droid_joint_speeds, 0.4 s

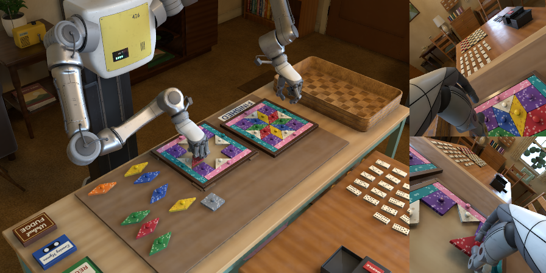R joints 39 28 -69 122 7 -97 81, 525 -23 39, 3 1 -100, 100 4 3, 2, tips 18 38 122, 19 63 124, 7 48 74, -11 45 66. L joints 101 78 -122 104 -117 33 -109, 616 369 141, 0 0 -100, -100 -9 0, 11, tips 17 -32 122, 18 -70 124, 7 -47 80, -11 -44 71. Torso joints 708. Base. Camera 1460 -905 1092, -57 56 -60, 70 71 0

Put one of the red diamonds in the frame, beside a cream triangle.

[-0.04, 0.01, -0.02, -0.05, -0.04, 0.07, 0.00, 1.00, -0.002, -0.002, 0.001, 0.000, 0.000, 0.000, 0.000, 0.000, 0.000, 0.000, 0.000, 0.000, 0.00, 0.00, 0.00, 0.00, 0.00, 0.00, 0.00, 0.89, 0.000, 0.000, 0.000, 0.000, 0.000, 0.000, 0.000, 0.000, 0.000, 0.000, 0.000, 0.000, 0.000, 0.000, 0.000, 0.000]
